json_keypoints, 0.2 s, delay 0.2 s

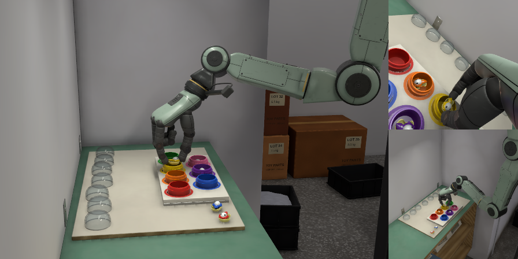R 528 -201 62, 0 0 -100, 100 0 0, 13, tips 19 32 149, 20 77 150, 8 53 85, -13 50 76. Base. Camera 907 919 464, -35 -90 -27, -93 36 1
{"arm": {"points": [528.0, -200.9, 181.8, 511.6, -200.5, 61.8, 544.9, -200.6, 61.9], "thumb": [19.3, 32.4, 148.8], "index": [20.5, 77.0, 150.5], "middle": [8.0, 52.7, 85.0], "ring": [-13.4, 49.5, 75.6]}, "base": [0.0, 0.0, 0.000]}

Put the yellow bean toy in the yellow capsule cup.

{"arm": {"points": [527.4, -200.0, 178.7, 517.3, -200.3, 58.8, 537.3, -200.4, 58.7], "thumb": [19.5, 35.9, 148.0], "index": [20.4, 74.7, 150.5], "middle": [7.9, 52.5, 85.5], "ring": [-13.3, 49.5, 75.5]}}
